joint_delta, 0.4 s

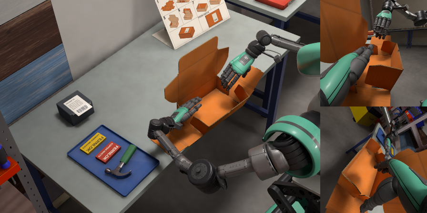R joints 57 45 -40 105 85 -73 -52, 520 -107 905, 27 6 -96, -1 100 6, 96, tips 15 -12 123, 21 106 124, 4 106 125, -12 106 122, -28 105 102. L joints 60 41 -56 65 133 -74 -57, 530 133 828, -37 -57 -73, -43 80 -41, 30, tips 55 -104 74, 27 -143 97, 4 -154 102, -18 -145 97, -40 -121 86. Torso joints 200. Base. Camera -291 1026 2140, 54 -46 -70, -69 -72 -6

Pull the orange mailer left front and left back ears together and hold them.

R488515508509507506480500t500500500i500499500m500499500r500500500l500500501 L501491494481501490510501t500500501i500499499m500500500r500500500l497503503 B500500500
